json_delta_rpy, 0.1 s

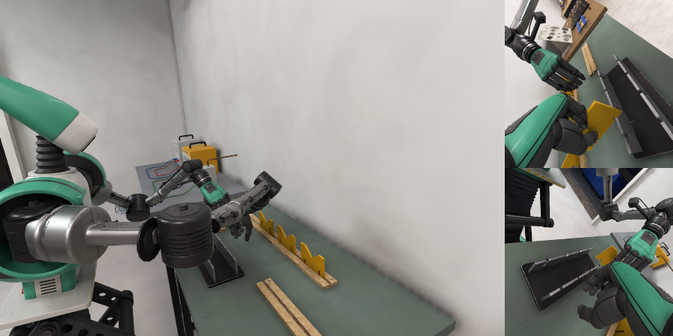R 502 -84 118, 6 11 -99, -49 87 6, 24, tips 15 27 124, 21 66 126, 4 66 125, -13 67 121, -28 68 109. L 486 80 122, 26 4 -96, -18 98 0, 1, tips 16 -37 124, 22 -54 125, 4 -52 124, -13 -50 121, -28 -51 109. Base. Camera 216 -847 548, 40 88 -25, 90 -43 -8

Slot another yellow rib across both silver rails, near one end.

{"right": {"position": {"x": 6.9, "y": -4.7, "z": 0.2}, "rotation": {"roll": 0.4, "pitch": -1.1, "yaw": -4.0}}, "left": {"position": {"x": -10.5, "y": -7.8, "z": -1.3}, "rotation": {"roll": 0.4, "pitch": 0.6, "yaw": -4.0}, "grip": 0.00}}
